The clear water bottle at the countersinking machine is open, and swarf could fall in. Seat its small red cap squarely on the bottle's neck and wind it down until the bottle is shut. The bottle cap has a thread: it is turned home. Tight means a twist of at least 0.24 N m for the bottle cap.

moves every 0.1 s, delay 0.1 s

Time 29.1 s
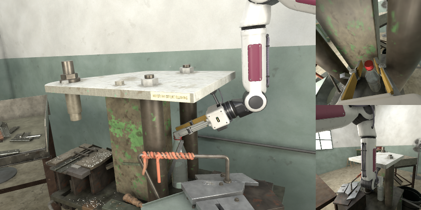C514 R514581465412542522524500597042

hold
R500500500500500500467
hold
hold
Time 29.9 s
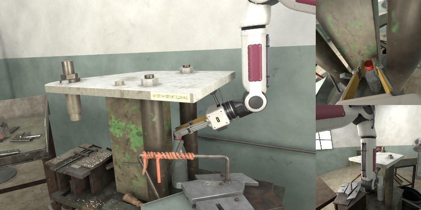C514 R514581465412542522524500597029

R501507497499516498500
R501507497499520498500
R501507498499521498500
R501507498499522498500
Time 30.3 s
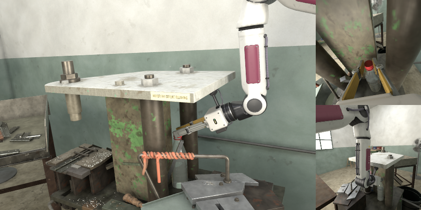C514 R513581464417542536540500592029

R501507498499522498500
R501507498499522498500
R501507498499522498500
R501507498499522498500
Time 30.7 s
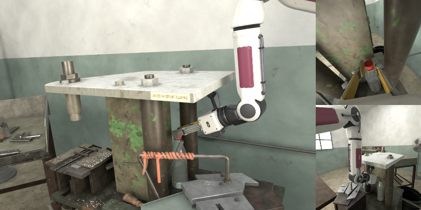C514 R513581464430542557563500578029

R501507498499523498500
R501507498499523499500
R501507498499522499500
R501507499499522499500
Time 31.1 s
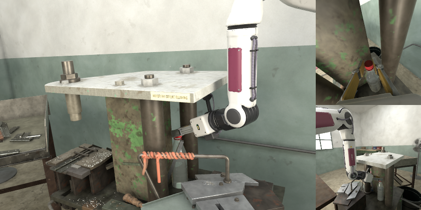C514 R513581464444542571579500562029

R500506499498518499500
R500502499499512499500
R500501500500505500513
hold
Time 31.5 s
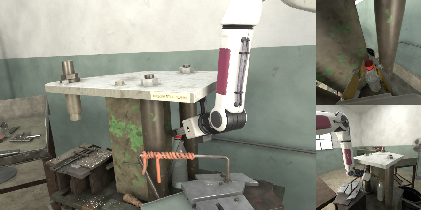C514 R512581463458542581589500546029

hold
hold
hold
hold
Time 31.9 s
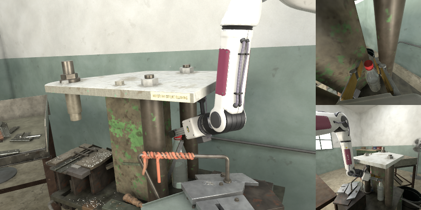C514 R512581463459542581589500546043

R500499500500496500500
R501499501500488500500
R501499502500481500500
R501500502500477500500
